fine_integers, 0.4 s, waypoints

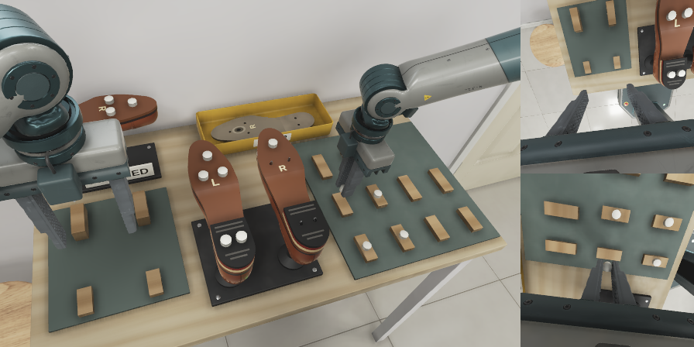R 540 -30 81, 0 0 -100, -98 -18 0, 17. L 362 413 277, 0 0 -100, 17 -99 0, 77. Base. Camera 77 268 736, 61 -14 -78, -14 -99 7
54013,-3005,8112,-24117,20103,-5,1686,36226,41347,27663,31286,2676,-47,7674,0,0,0

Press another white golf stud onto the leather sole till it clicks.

54129,2452,19552,-24145,20127,6,0,36225,41389,27623,31294,2678,-46,7674,8,3,2
